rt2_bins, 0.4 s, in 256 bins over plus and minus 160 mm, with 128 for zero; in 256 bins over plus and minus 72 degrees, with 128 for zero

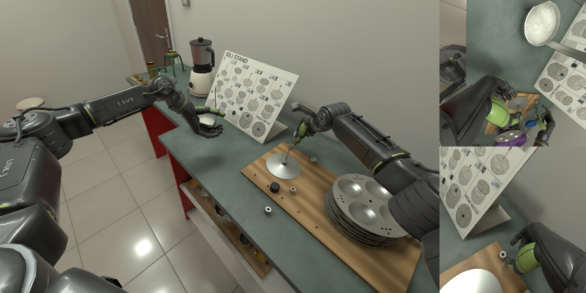R 726 -68 68, 1 21 -98, 100 -1 0, 17, tips 15 24 124, 16 69 126, 6 43 74, -10 40 66, -22 40 59. L 601 211 167, 44 -88 -17, 7 -15 99, 35, tips 15 -22 125, 21 -72 125, 4 -72 125, -12 -72 122, -28 -75 109. Base. Camera 103 30 544, 68 25 -69, 34 -94 0

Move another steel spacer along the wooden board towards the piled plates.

0 126 133 107 128 128 128 210 128 128 128 128 128 128 128 128 128 128 128 128 128 128 128 128 128 128 128 128 128 162 128 128 128 128 128 128 128 128 128 128 128 128 128 128 128 128 128 128
